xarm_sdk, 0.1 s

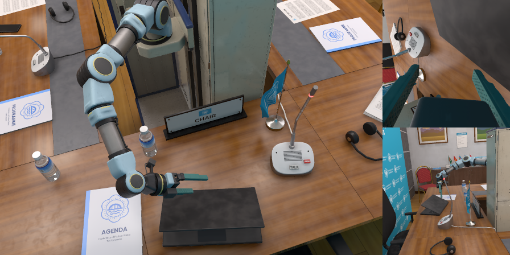R 799 -160 896, -4 81 -59, -7 -59 -80, 80. Camera 1303 -262 1893, -59 12 -80, 29 95 -7
arm.set_servo_cartesian([799.2, -159.9, 896.4, -126.3, 4.4, -0.6])
arm.set_gripper_position(850)

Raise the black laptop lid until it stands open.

arm.set_servo_cartesian([801.0, -188.8, 894.5, -123.6, 10.8, -6.8])
